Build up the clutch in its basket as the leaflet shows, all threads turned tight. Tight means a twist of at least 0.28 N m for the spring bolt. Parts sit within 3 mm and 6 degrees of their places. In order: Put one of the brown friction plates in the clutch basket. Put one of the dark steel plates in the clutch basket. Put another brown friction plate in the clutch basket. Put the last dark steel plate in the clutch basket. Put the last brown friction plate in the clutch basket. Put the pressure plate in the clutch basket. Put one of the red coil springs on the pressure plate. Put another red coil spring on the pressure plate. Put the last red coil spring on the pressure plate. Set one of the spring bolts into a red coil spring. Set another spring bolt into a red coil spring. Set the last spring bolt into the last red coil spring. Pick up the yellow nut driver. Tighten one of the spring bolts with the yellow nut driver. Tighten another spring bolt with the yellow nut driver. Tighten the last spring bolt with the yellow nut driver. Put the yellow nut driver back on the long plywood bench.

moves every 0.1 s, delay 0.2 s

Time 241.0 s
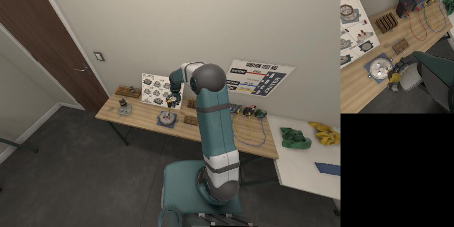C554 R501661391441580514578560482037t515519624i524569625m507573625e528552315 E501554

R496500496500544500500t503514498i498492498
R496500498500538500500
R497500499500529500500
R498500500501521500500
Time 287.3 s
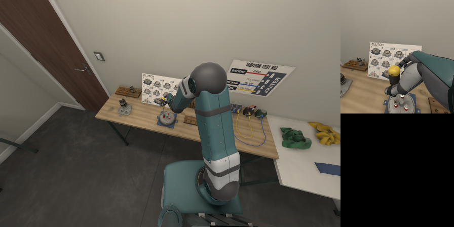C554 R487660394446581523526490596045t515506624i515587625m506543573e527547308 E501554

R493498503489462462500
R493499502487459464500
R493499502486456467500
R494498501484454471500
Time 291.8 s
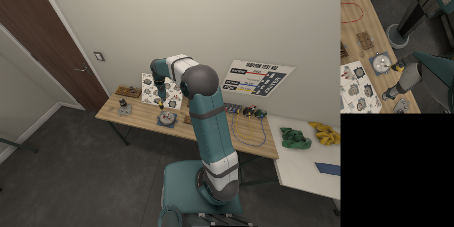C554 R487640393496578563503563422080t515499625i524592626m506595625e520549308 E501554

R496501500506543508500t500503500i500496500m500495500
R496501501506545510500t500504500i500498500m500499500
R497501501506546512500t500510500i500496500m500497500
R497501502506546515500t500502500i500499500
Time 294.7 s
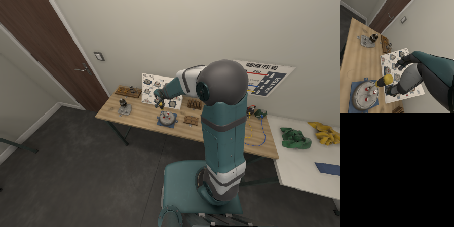C554 R483649383505598518443488581066t515507625i524588625m506587625e527539296 E501554

R501518503
R501515502500501500500
R501512502
R501507502
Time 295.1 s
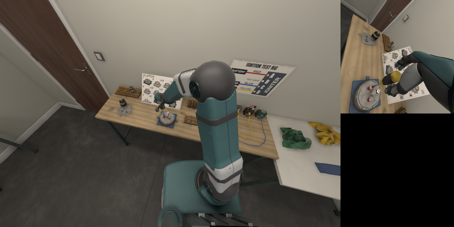C554 R483658384506598518443488581066t515507625i524588625m506587625e524542301 E501554

hold
hold
hold
hold
Rt500504500i500495500m500495500
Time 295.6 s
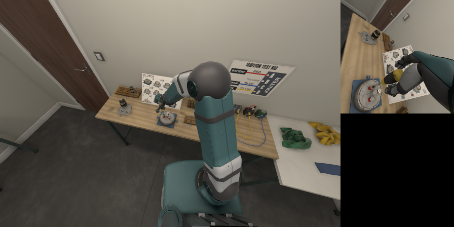C554 R484660385506598518444488582066t515507625i524588625m506587625e524543302 E501554

hold
Rt500504500i500495500m500495500
Rt500504500i500495500m500495500
Rt500504500i500495500m500495500
Rt500504500i500495500m500495500
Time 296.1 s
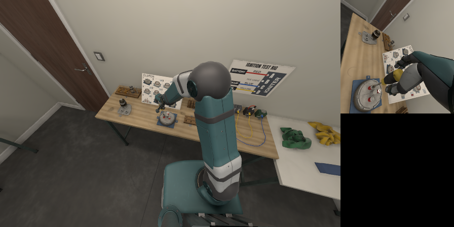C554 R484660385506598518444488582057t515510625i524582625m506582625e524543302 E501554

Rt500504500i500495500m500495500
Rt500504500i500495500m500495500
Rt500504500i500495500m500495500
Rt500504500i500495500m500495500
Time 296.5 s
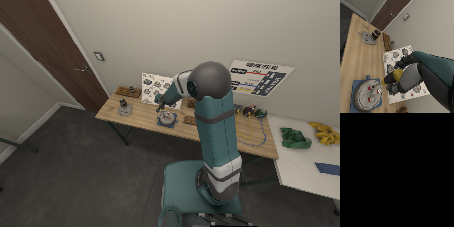C554 R484660385506598518444488582045t515515625i524576626m506575625e524543302 E501554

Rt500505500i500495500m500495500
Rt500505500i500495500m500495500
Rt500505500i500495500m500495500
Rt500505500i500494500m500495500
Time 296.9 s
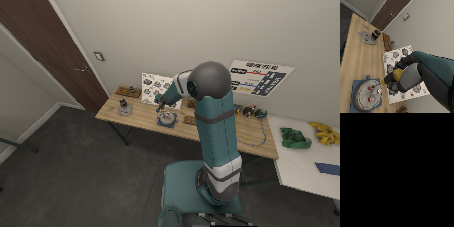C554 R484660385506598518444488582034t515520625i524569626m506569625e524543302 E501554

Rt499500500i500499500m500495500
Rt500504499i500498499m500499499
Rt501511497i499496498m500497498
Rt501517496i499493498m500495497
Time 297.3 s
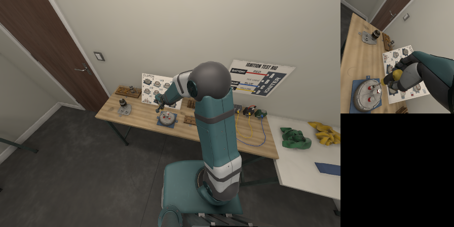C554 R484660385506598518444488582029t515521625i524566626m506564626e524543302 E501554

Rt501512497i499494498m500495498
R501499503498502501500
R503499507496504502500t500512498
R503499510496506502500i499494499
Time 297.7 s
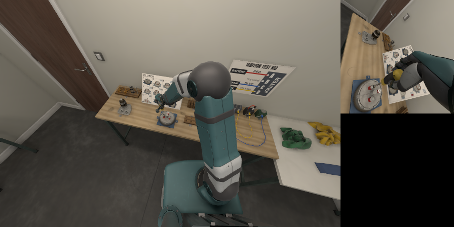C554 R484660385505598517445489582026t516524624i524566625m506565625e524544303 E501554

R503499510495506502500
R504499509495506502500t502513497m500494498
R504499510495506502500i499493498
R504499510495506502500
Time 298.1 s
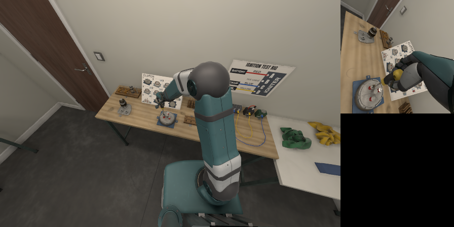C554 R485659389503599509452493588026t514524624i524565625m507565625e524545305 E501554

R504499510495506502500t502514497
R504499509496506502500m499493498
R503499508497505502500
R502499505498503501500
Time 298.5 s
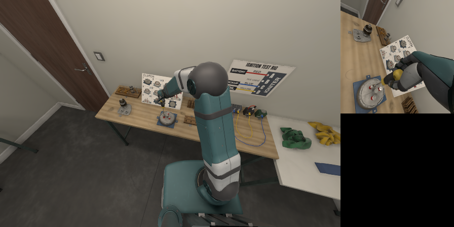C554 R486659393501600502461498592026t515524624i524565625m507565625e525546307 E501554

hold
hold
hold
hold
Rt502511498i499495499m500495498
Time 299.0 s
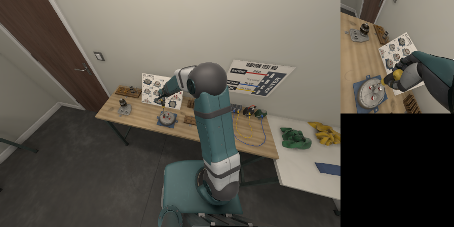C554 R487659394500600500463500593027t515523624i524566625m506565625e525547308 E501554

Rt501504499i500498499m500498499
Rt500499500i500501500m500501500
R500500500500499499500t500497500i500503500m500503500
Rt500495500i500505500m500505500
Rt500484500i500517500m500518500
Ri500519500m500520500
R500500500500499499500
R499500500501493495500t501496500
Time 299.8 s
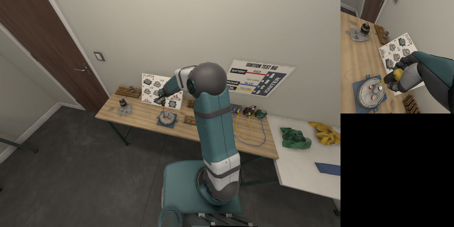C554 R487659394501600500462500593050t514513625i524578626m506578626e525547308 E501554

R498500500501485490500m500501500
R497498499500476483500
R496497499499468479500
R496494498498462476500
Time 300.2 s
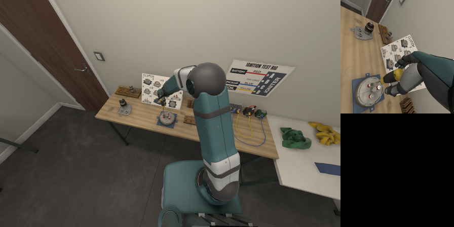C554 R486659394511599502448504586067t515506625i524587625m506587625e524548308 E501554

R496491498497458475500
R497488497495455476500
R498487497494454477500
R499486497493454479500
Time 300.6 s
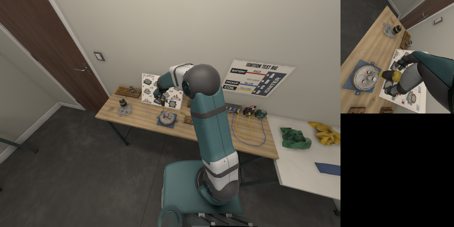C554 R486655394541590515416531544067t515506625i524587625m506587625e520550310 E501554

R500485497492453482500
R501486497491453484500
R502488498491453486500
R504490499492453489500
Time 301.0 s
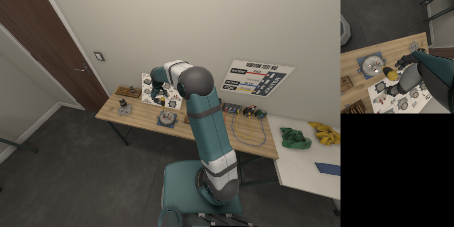C554 R486649393548579539421558479067t515506625i524587625m506587625e518552311 E501554

R504493499493453492500
R505496499494454495500
R505499499496455497500
R505500499498458498500
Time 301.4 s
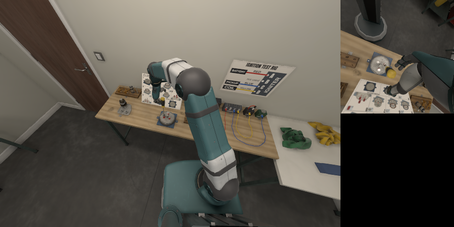C554 R486645393525578557465562430067t515506625i524587625m506587625e518553312 E501554

R504499500499463500500
R503499500500471500500
R502500500500479500500
R501500500500489500500
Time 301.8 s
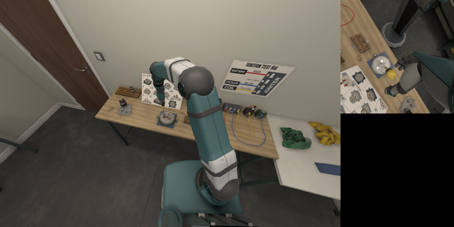C554 R487645393491580560512560421067t515506625i524587625m506587625e520551310 E501554

R501500501
hold
hold
R500501500
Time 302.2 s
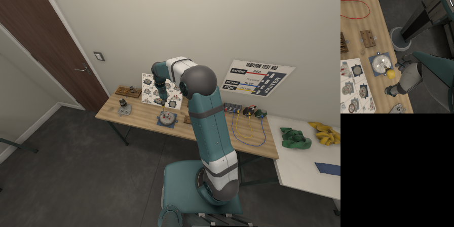C554 R487645393483580558523560423067t515506625i524587625m506587625e520550310 E501554

R500504500
R500510500
R500516501
R501521501
R501523501
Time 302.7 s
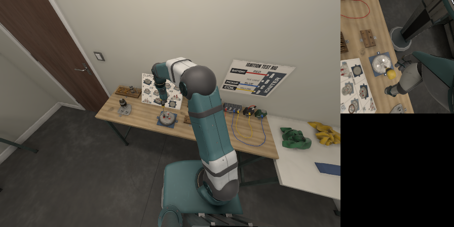C554 R487648393483580558523560423067t515506625i524587625m506587625e520552312 E501554

R501522501
R501518500
R501512500
R500506500
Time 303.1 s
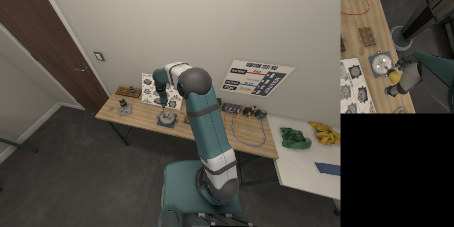C554 R487657394483580558523560423067t515506625i524587625m506587625e518555315 E501554

R500502500
hold
hold
hold
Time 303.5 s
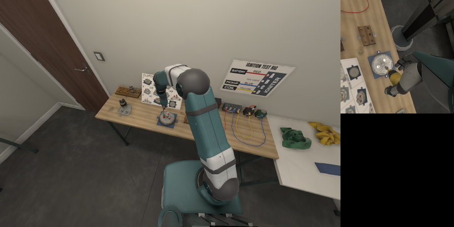C554 R487660394483580558523560423067t515506625i524587625m506587625e518556315 E501554

Rt500504500i500494500m500495500
R500500500500501500500
Rt500504500i500495500m500495500
Rt500504500i500495500m500495500
R500499500500501500500t500504500i500495500m500495500
Rt500504500i500495500m500495500
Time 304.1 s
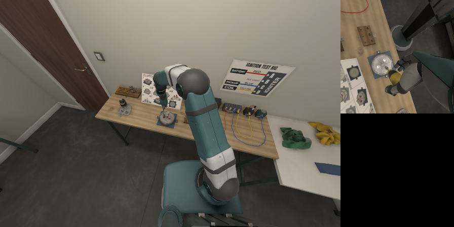C554 R487660394484580558522560423057t516510625i524581625m506582626e518556315 E501554

R500500500t500504500i500495500m500495500
Rt500504500i500495500m500495500
R500500500500501500500t499504500i500495500m500495500
Rt499504500i500495500m500495500
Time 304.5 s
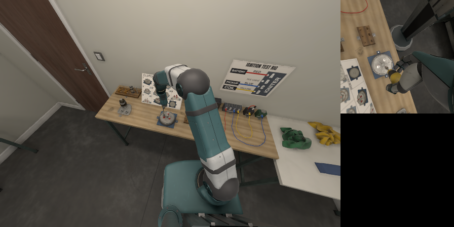C554 R487660394484580558521560423045t516515625i524575625m506575626e518556315 E501554

Rt500505500i500495500m500494500
R500500500500502500500t500501500i499500500m500499500
R499500500500508500500t501507498i499498499m500496498
R498501500500516500500t501513497i499495498m500494497
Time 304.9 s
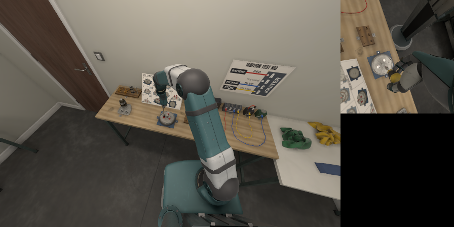C554 R487660394485580558520560423039t515517625i524570626m506571626e518556315 E501554

R497501500500526500500t501516497i499492498m500491497
R496501500501534500500
R495501501501542500500t501512498m500489497
R495501503501548500500
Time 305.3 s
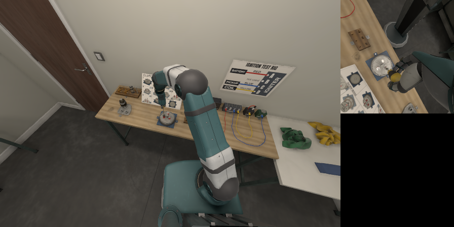C554 R487660394503580560497560420034t515522623i524569625m506572625e516558316 E501554

R495501505501551500500
R496501505501552500500
R497501506501553500500
R499501507501554500500
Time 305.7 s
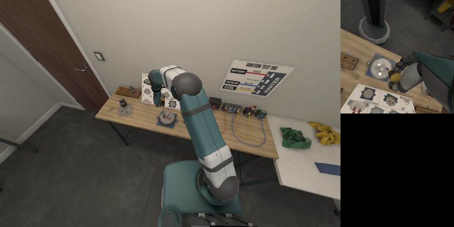C554 R486660394542580543445560441034t515522623i524569625m506572625e513563320 E501554

R500501507501554500500
R502501507501555500500t500511498m500490497
R503501506501555500500
R504501506500555500500m500489497
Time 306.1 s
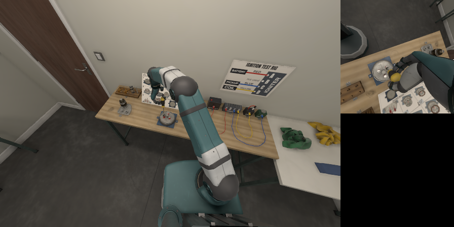C554 R486660395560580501420560499034t515522623i524569625m506572625e513570324 E501554

R506501505500556500500
R507501504500556500500
R507501503499556500500
R508501502499555500500
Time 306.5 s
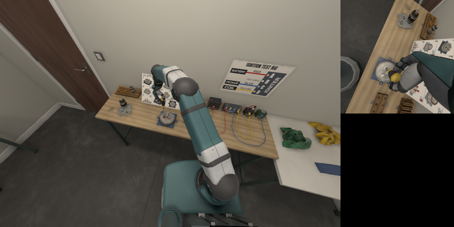C554 R486660396541580457445559559034t515522623i524569625m507572625e516571326 E501554

R508501500499555500500
R508501498499555500500
R506501497499555500500
R506501496499554500500
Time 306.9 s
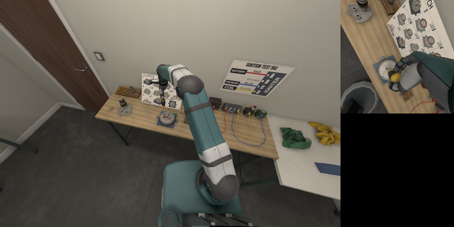C554 R487660396495581441506559580034t514522623i524569625m507572625e520567325 E501554

R505501496498553500500
R504501495498552500500
R502501494499551500500
R501501494499551500500t502511499m499489496
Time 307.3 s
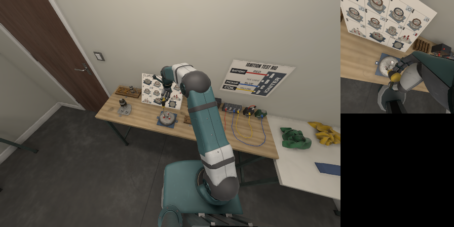C554 R488660396454580462561560552034t514522623i524569625m507572625e523561322 E501554

R500501493499550500500
R499501494499550500500
R498500494500550500500
R497500495500548500500
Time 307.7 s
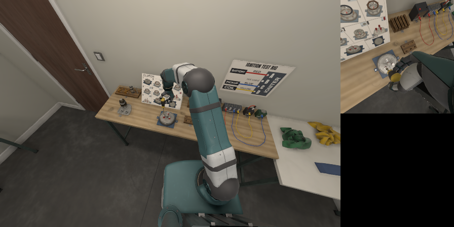C554 R488660395440580504580560495034t515521624i524569625m506572625e522556318 E501554

R496500496500544500500
R496501498500538500500
R497501499500529500500
R498501499501521500500
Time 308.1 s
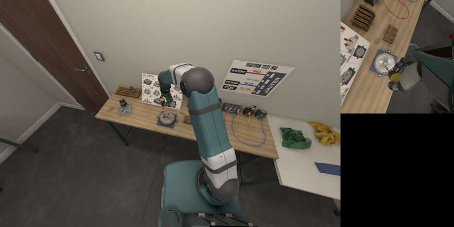C554 R488660394456580541559560446034t515521624i524569625m506571625e520555316 E501554

R499501500501511500500
hold
hold
Rt501509499i500496500m500492498
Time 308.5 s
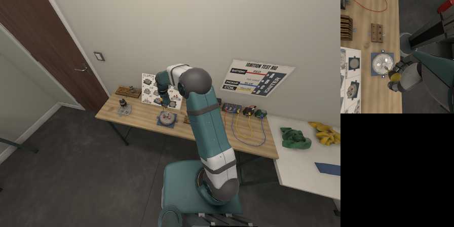C554 R487660394468580550543560432034t515521624i524569625m506571625e519555316 E501554

Rt500503500i500499500m500497500
Rt500499500i500501500m500501500
Rt500497500i500503500m500503500
Rt500496500i500505500m500506500
R500500500501498500500t500486500i500518500m500515500
R501500501500492500500t500485500i500516500
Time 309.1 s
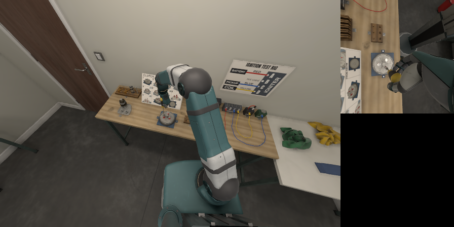C554 R487660394468580550543560433041t515517624i524572625m506574625e519555315 E501554

R502499501500484500500t500492500i500510500
R503499502500474500500
R503499503500466500500
R503500504500459500500
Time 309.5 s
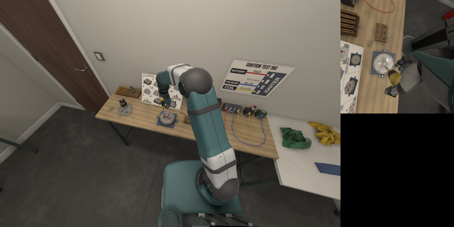C554 R488660394457580542558560444067t515505624i524588625m506587625e520555315 E501554

R502500505500454500500
R501500506500451500500
R501499506501450500500
R500500505501450500500
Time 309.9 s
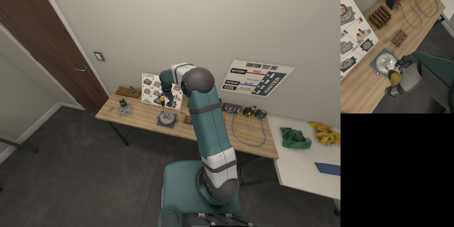C554 R488660395440580506580560491067t515506624i524588625m506587625e522557318 E501554

R498500505500449500500
R497500505500448500500
R496500505500448500500
R496500503500447500500
